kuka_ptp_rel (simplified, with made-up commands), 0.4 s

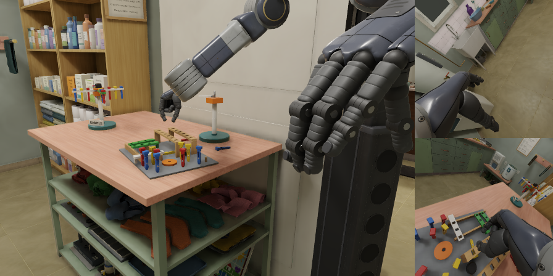R joints 1 51 101 107 -10 -89 -69, 321 -501 959, 13 12 -98, 79 -61 3, 11, tips 14 28 124, 15 65 125, 6 43 74, -10 40 66, -21 39 59. L joints -59 -55 116 128 77 -93 -6, 284 405 1129, 0 0 -100, -100 0 0, 96, tips 15 12 123, 21 -106 124, 4 -106 125, -13 -107 122, -28 -104 102. Torso joints 699. Base. Camera 486 626 1215, -26 -92 -28, -96 27 0

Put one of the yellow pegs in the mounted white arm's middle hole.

R: PTP_REL {A1 -16.50, A2 6.37, A3 16.25, A4 -0.49, A5 2.77, A6 18.19, A7 8.98}
R: GRIP(10.8)
L: PTP_REL {A1 0.08, A2 0.08, A3 -0.08, A4 0.05, A5 -0.06, A6 0.02, A7 -0.05}
